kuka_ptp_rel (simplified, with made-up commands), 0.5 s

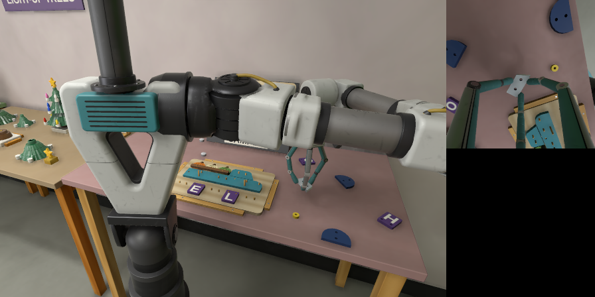R joints 101 113 -100 131 -95 89 89, 253 -427 55, 0 0 -100, -34 94 0, 34, tips 0 -26 200, 19 11 199, -19 12 199. Torso joints 292. Base. Camera -444 -214 546, 88 5 -47, 5 -100 -1

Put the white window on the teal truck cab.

PTP_REL {A1 -1.25, A2 -15.20, A3 2.29, A4 2.28, A5 2.03, A6 0.03, A7 -2.73}
GRIP(18.5)
